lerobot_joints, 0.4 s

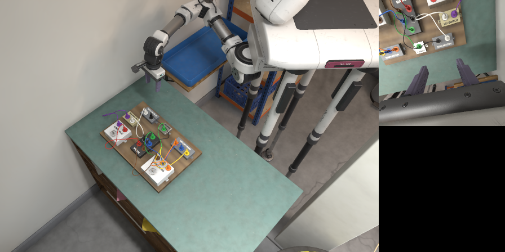R joints 66 107 -79 120 -71 85 16, 657 -4 260, 8 6 -99, 65 -76 1, 60. Torso joints 690. Base. Camera 562 946 1385, -5 -54 -84, -100 5 2
{"j1.pos": 66.0, "j2.pos": 107.4, "j3.pos": -78.5, "j4.pos": 120.1, "j5.pos": -71.2, "j6.pos": 85.2, "j7.pos": 15.9, "grip.pos": 54, "t1.pos": 689.9, "forward.pos": 0.0, "left.pos": 0.0, "turn_left.pos": 0.0}

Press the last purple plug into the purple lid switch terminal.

{"j1.pos": 66.5, "j2.pos": 110.6, "j3.pos": -76.3, "j4.pos": 122.0, "j5.pos": -65.6, "j6.pos": 90.1, "j7.pos": 17.9, "grip.pos": 54, "t1.pos": 689.9, "forward.pos": 0.0, "left.pos": 0.0, "turn_left.pos": 0.0}
